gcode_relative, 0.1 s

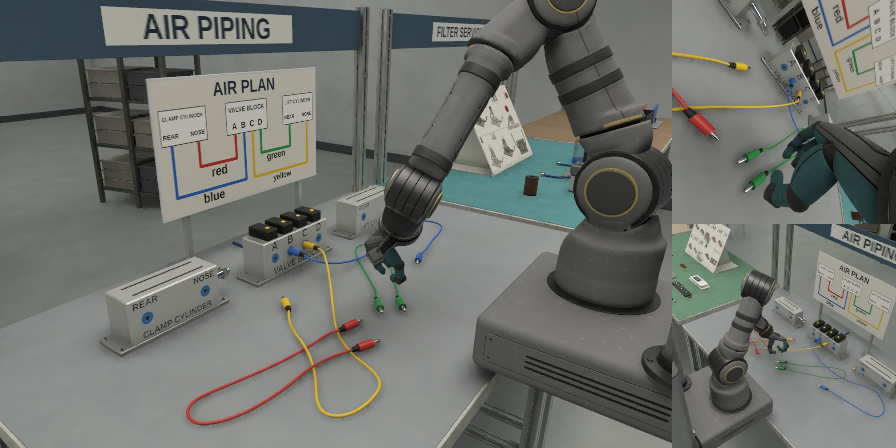R 361 100 66, -12 -29 -95, 93 -38 -1, 11, tips 15 23 91, 15 56 91, 5 36 62. Base. Camera -37 765 450, 57 -74 -35, -79 -61 1

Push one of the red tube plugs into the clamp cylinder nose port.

G91 G1 X-0.3 Y1.0 Z0.0 A0.0 B0.0 C0.0 S10.5
M100 (base) -4.1 19.7 0.0
